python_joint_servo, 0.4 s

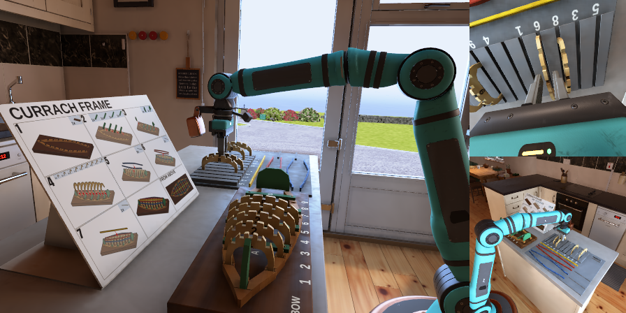R joints 15 14 86 0 80 -12, 772 -184 66, 0 0 -100, 5 100 0, 21. Camera 573 828 309, 15 -96 -23, -99 -16 3
arm.servo_j([0.254, 0.237, 1.504, 0.004, 1.399, -0.205])
arm.gripper.move(0.021)

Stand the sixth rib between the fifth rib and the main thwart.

arm.servo_j([0.254, 0.236, 1.505, 0.005, 1.400, -0.206])
arm.gripper.move(0.000)
